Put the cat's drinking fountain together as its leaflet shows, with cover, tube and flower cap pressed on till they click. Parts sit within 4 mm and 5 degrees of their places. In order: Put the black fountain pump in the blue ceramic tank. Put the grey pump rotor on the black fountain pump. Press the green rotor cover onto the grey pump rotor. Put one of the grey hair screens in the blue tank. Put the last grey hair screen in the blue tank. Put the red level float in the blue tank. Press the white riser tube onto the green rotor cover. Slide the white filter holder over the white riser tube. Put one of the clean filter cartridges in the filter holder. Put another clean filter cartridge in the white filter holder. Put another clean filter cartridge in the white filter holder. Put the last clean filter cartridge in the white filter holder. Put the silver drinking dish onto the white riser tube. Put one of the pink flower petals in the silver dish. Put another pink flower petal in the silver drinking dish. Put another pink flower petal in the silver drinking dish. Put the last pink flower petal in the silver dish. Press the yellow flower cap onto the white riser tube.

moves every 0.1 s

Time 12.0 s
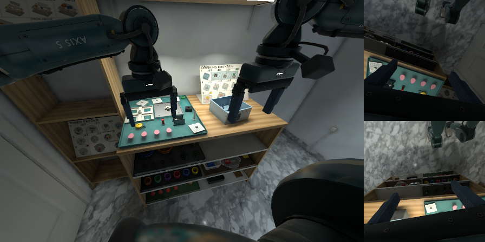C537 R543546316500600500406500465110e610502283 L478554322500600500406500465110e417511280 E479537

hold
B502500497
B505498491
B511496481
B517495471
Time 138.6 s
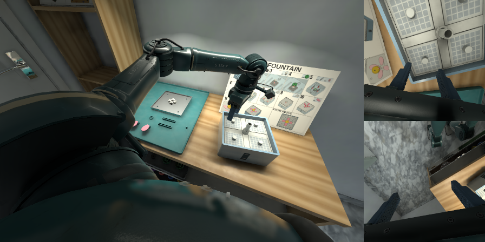C545 R597542227500600500428500569110e596498153 L554591350500600500432500427055e479531348 E543546

L460497531500494500500
L457505533500494501500
L457508534500494501500
L457508534500494500500
L456508534500494500500
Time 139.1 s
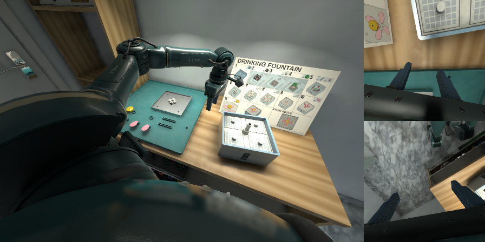C545 R597542227500600500428500569110e596498153 L532593368500600500441500420055e459533350 E543546

L456508534500494500500e468501498
L457508534500494500500
L458507533500494500500
L457508533500494501500
L457507534500494501500
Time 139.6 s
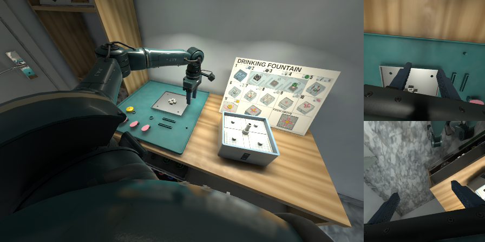C545 R597542227500600500428500569110e596498153 L509597386500600499450499413055e444535349 E543546

L457507534500494500500
L457508533501494500500
L458511533501493500500
L465513528500494500500
L476517519500497500500
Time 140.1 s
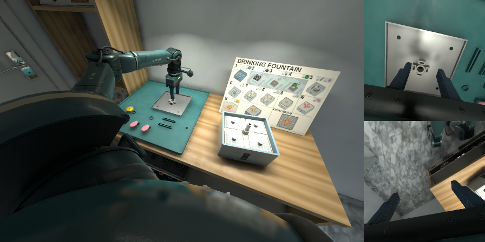C545 R597542227500600500428500569110e596498153 L487602403500600499460499408055e438538347 E543546

L488515510501499500500
L496508503
hold
L500500500
hold
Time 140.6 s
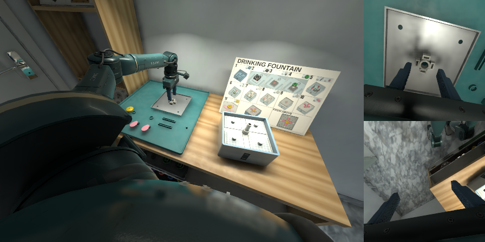C545 R597542227500600500428500569110e596498153 L484606406500600500461500408055e438539347 E543546

L500503500500500501509
L500508499
L500513499500499500500
L500514500e503500501
L500513500e503502501
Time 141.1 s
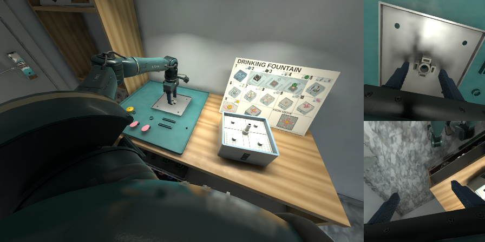C545 R597543227500600500428500569110e596499153 L484612405499600500462500408064e439541347 E543546

L501512500e503504501
L500510500e501505500
L500504500e501500500
hold
hold
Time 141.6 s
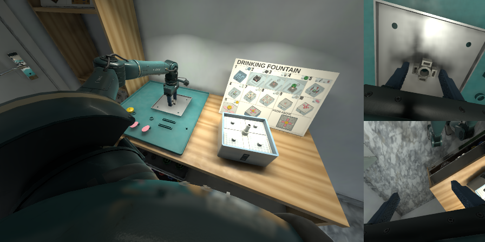C545 R597544227500600500428500569110e596499153 L484616405500600500462500408064e440542348 E543546

hold
hold
L500500500500500500460
L500500500500500500460
L500500500500500500460
